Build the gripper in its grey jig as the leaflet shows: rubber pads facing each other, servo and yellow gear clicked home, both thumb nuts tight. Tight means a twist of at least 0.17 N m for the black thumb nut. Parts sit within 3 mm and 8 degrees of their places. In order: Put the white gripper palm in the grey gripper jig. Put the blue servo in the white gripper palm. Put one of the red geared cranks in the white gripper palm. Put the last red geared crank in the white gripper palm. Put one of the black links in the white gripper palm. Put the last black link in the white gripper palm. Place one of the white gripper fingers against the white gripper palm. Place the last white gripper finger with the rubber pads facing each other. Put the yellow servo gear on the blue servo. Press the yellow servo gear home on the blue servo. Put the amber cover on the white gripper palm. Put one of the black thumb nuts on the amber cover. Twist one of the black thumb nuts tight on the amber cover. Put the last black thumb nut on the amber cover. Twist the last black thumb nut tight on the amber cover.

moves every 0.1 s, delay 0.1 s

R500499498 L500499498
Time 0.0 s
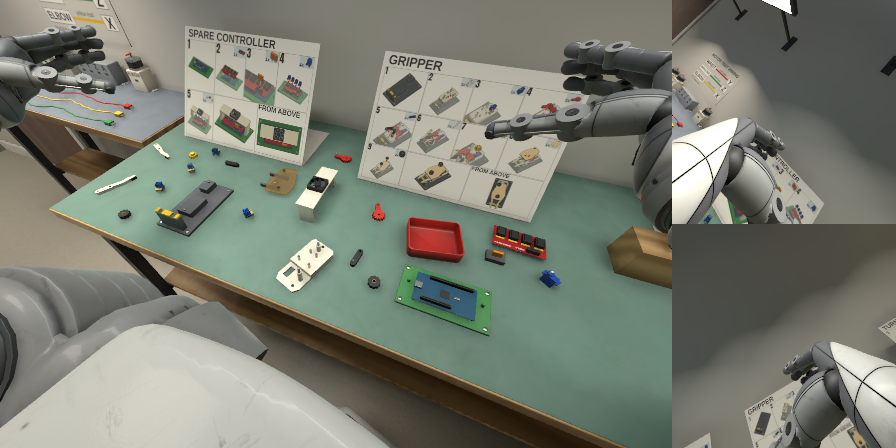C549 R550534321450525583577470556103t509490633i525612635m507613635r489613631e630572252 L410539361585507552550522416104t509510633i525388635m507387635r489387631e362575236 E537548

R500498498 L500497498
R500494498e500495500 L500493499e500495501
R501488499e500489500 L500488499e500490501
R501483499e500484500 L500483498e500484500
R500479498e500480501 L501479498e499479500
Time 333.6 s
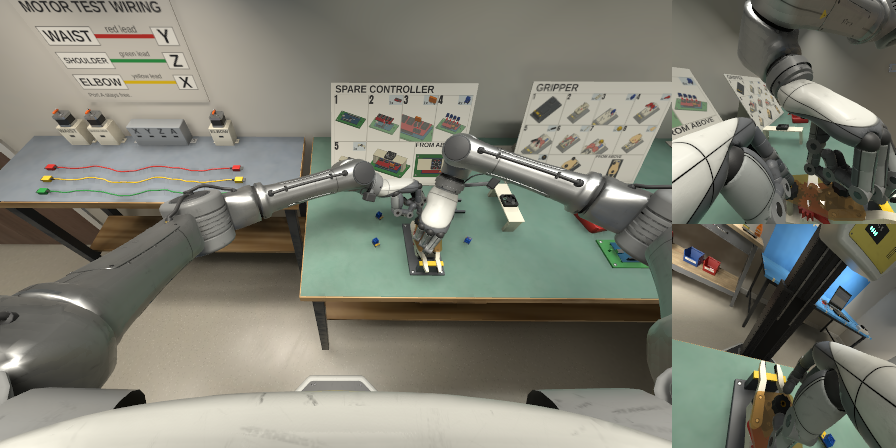C555 R558657340498600496451496413014t516529622i518572624m507547580r489544571e621586301 L555654359551577461417531453000t523452587i518446635m507453580r489457571e437604319 E500555

R500500500500506500500t500499500i501496500
R500500500500515500500t500501500i500499500
R500500500500527500500t500504499i500497499m500500499r500500499
R501501500500541500500t501508498i501495497m500500497r500500497
R501500500501551500500t501508498i501494497m500500496e531496462
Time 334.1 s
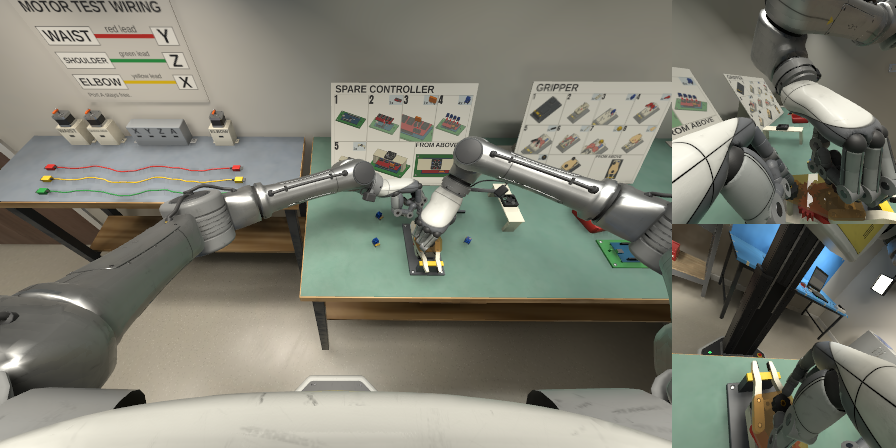C555 R558657340497600497422496438010t517531622i518568623m507547578r489544570e627587294 L555654358551577461417531453000t523452587i518446635m507453580r489457571e437604319 E500555

R502500500501554500500t501508498i501493498r500500497
R502500499501552501500t501508498i501494498m500500497r500500497
R501500499501547501500t500507498m500500497r500500497
R501500499501544501500t500507499m500500497r500501497
R500500499501543501500t500506499m500500497r500501497
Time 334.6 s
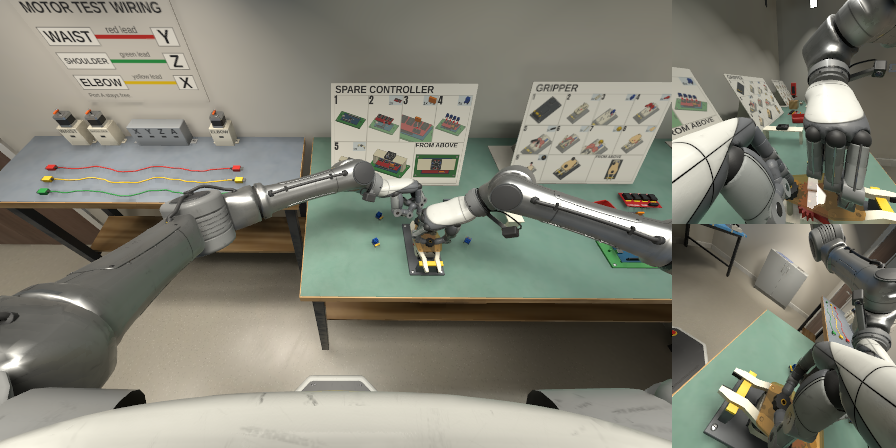C555 R559658341497600500402498521008t517533622i518568623m507547573r489544565e640585274 L555654359551577461417531453000t523452587i518446635m507453580r489457571e437605319 E500555

R499500498502543501500e503530460
R499500498502543501500t500506498m500500497r500501497
R499501498502544500500
R499501498502546500500
R499500499502550500500t500507498m500501498r500501499
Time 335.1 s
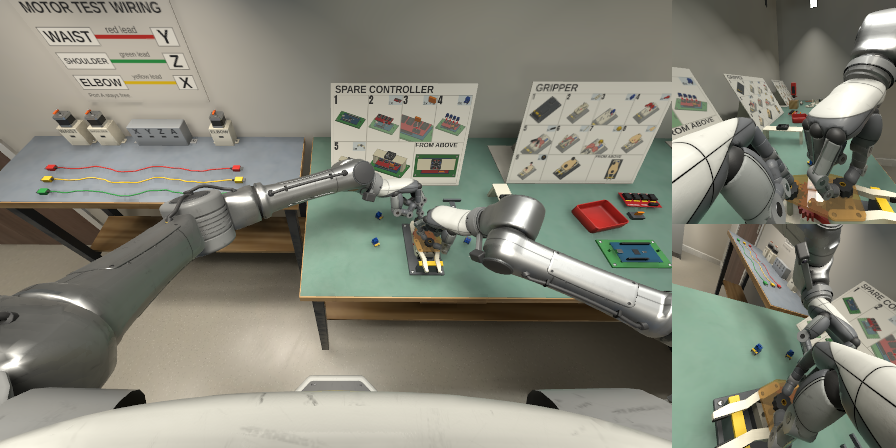C555 R559658341498600503439497579008t517533622i518568623m507547570r489546561e638601258 L554654359551577461417531453000t523452587i518447635m507453580r489457571e437604319 E500555

R499500499501553499500
R499501499501556499500
R498501499501556498500
R498500499500553498500
R498500499500544498500
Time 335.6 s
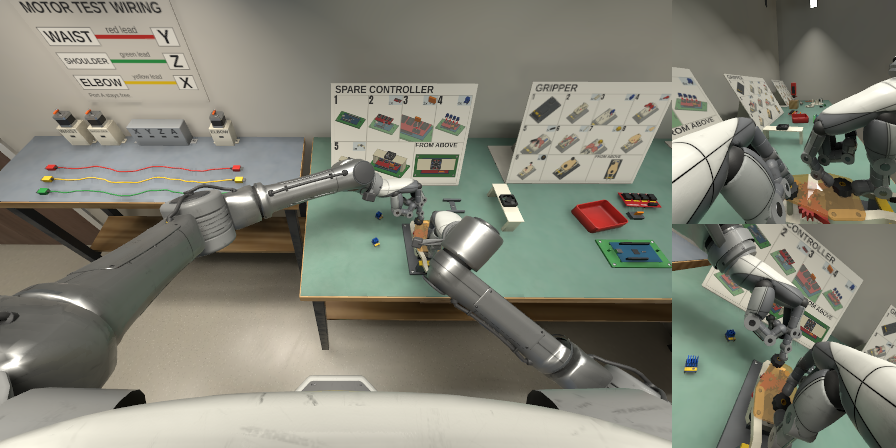C555 R560658341500600504539496592009t517533622i519568623m507548568r489547561e602637250 L555654359551577461417531453000t523452587i518446635m507453580r489457571e438605320 E500555

R498500499500533498500e456517516
R499500500499518498500
R499500500499507499500
hold
hold
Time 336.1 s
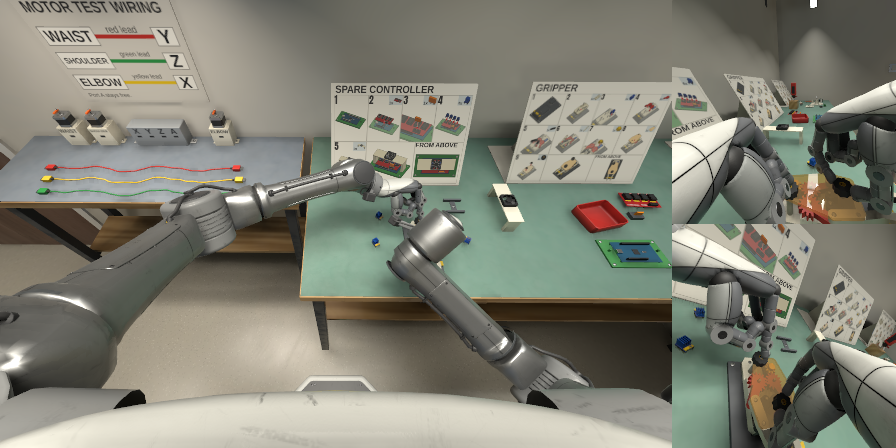C555 R559658340503600504565496576009t517533622i518568623m507548568r489547561e591642254 L555654359551577461417531453000t523452587i518446635m507453580r489457571e438605319 E500555

Rt500505499i500494498m500501500
R499499500500497500500t500502500i500498500
R500499500500486500500t500499500i500501500m500499500
R500499500500473500500m500499500
R501499501500460500500e553476488
R501500501500451500500t500499500i500500499
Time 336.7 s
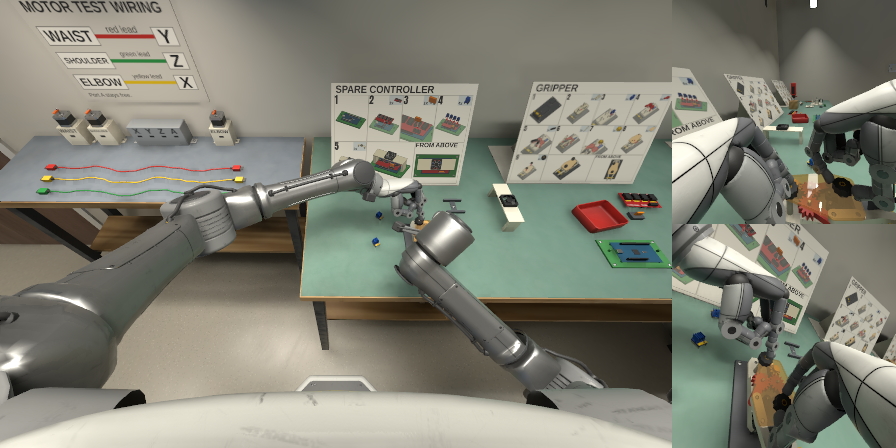C555 R559657340503600504549495587011t517532622i518570624m507547568r489547561e598639252 L555654359551577461417531453000t523452587i518446635m507453580r489457571e438605319 E500555

R501500500500446501500t500497500i500502500e571451494
R501499500500444501500
R501499500500447502500
R501498501500450502500m500500505r500498504 Li497488502
R500498501499453502500i500501500m500499506r500499506
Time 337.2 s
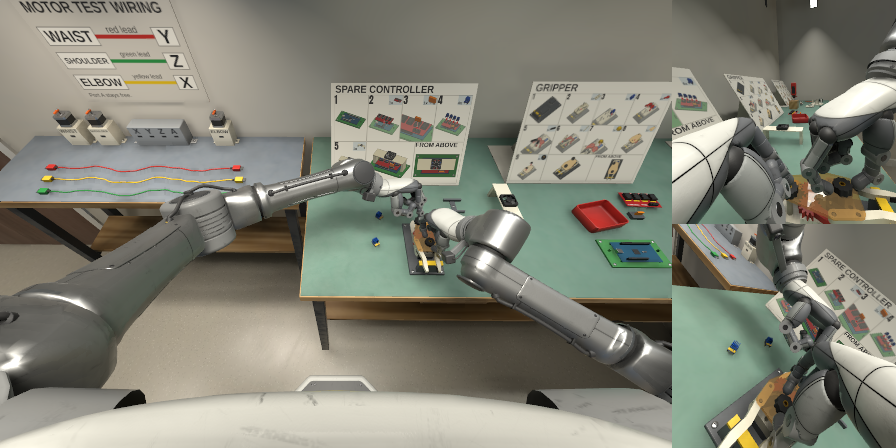C555 R558658341500600504450497587015t516529622i518572623m507547568r489547561e634608255 L554654359551577461417531453000t523452587i518446635m507453580r489457571e437604320 E500555

R501498501499456502500m500500507r500499506
R501499501499458502500m500500507r500499506
R502499502499458501500m500500506r500498505e503456542
R501498502499458501500
R499497501499456501500
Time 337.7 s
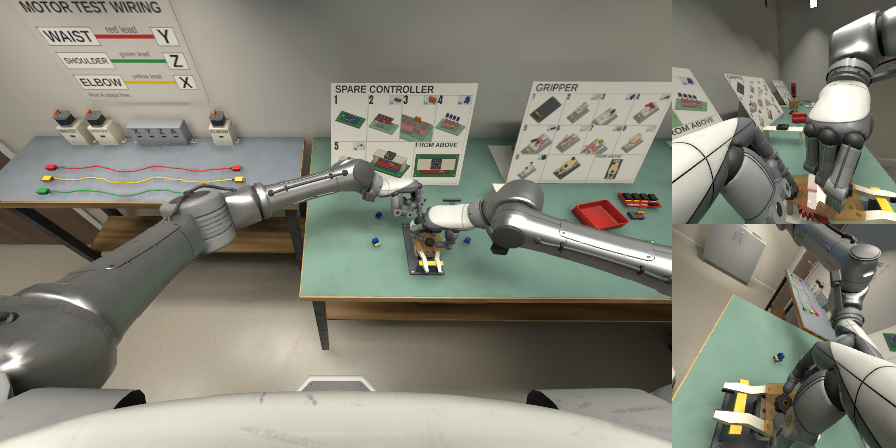C555 R559658341498600502406497533015t516528622i518573623m507547578r489544569e641585272 L554654359551577461417531453000t523452587i518446635m507453580r489457571e437604319 E500555

R498497500498452501500
R498498500498448500500
R497498500498445500500
R498499500498445499500
R498499500499452499500
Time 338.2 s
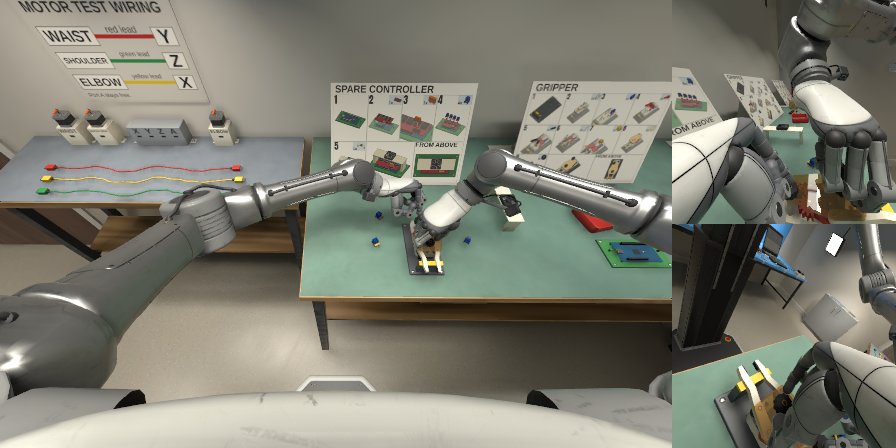C555 R558657340496600499420496440015t516528622i518573623m507547580r489543571e627584296 L554653359551577461417531453000t523452587i518446635m507453580r489457571e437604319 E500555

R499499500499463499500
R500499500499479499500
hold
Li497487502
hold
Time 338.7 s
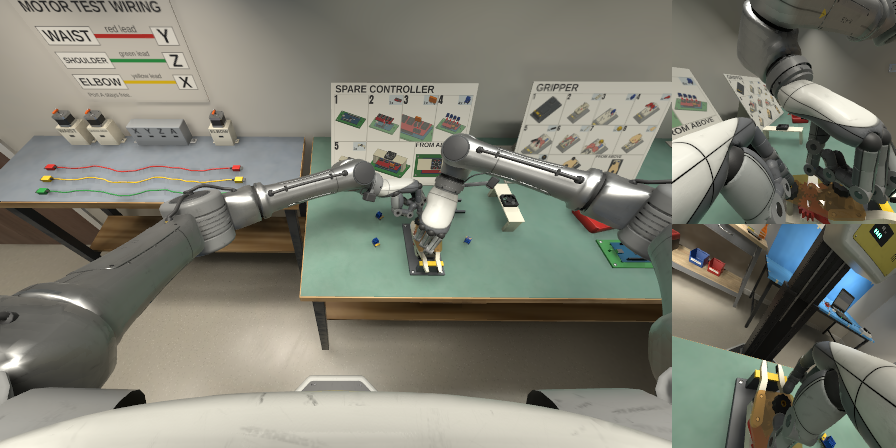C555 R558657340498600496453496412015t516528622i518573623m507547580r489543571e620585302 L555653358551577461417531453000t523452587i518446635m507453580r489457571e437604319 E500555

hold
Rt500502500i499498500
Rt501505500i500495500
R499500500500502500500
R499500500500506500500t500501500i500495500
R500500500500515500500i500499500
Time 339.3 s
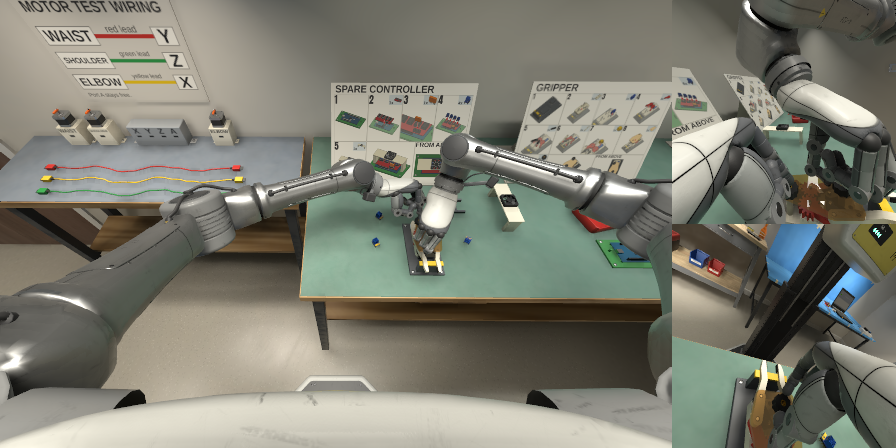C555 R558657340498600496452496412011t516531622i518570624m507547580r489543571e620585302 L555653358551577461417531453000t523452587i518446635m507453580r489457571e437604319 E500555

R501500500500527500500t500504499i500497499
R501501500500541500500t501507498i501495497m500500497r500500497e525497473
R501501500501551500500t501509498i501493497
R502500500501555501500t500508498m500500496r500500497
R502500499501553501500t500508498m500500497r500500497
